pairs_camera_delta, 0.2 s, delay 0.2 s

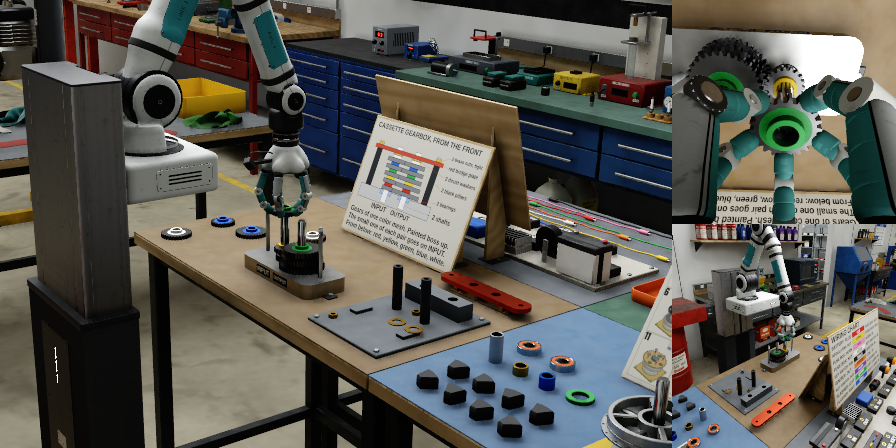R -115 -36 2289, -2 95 30, 27 -28 92, 47, tips 0 -32 146, 32 -10 146, 19 26 146, -18 24 146, -28 -9 145. Base. Camera 817, 2 -95 -31

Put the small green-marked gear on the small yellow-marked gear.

position x=+0 y=+44 z=+14 grip=-15 thumb thumb_x=+0 thumb_y=+24 thumb_z=-13 index index_x=-34 index_y=+11 index_z=-21 middle middle_x=-21 middle_y=-29 middle_z=-20 ring ring_x=+22 ring_y=-27 ring_z=-21 little little_x=+32 little_y=+9 little_z=-20 | base forward=+0 left=+0 turn_left=+0.0
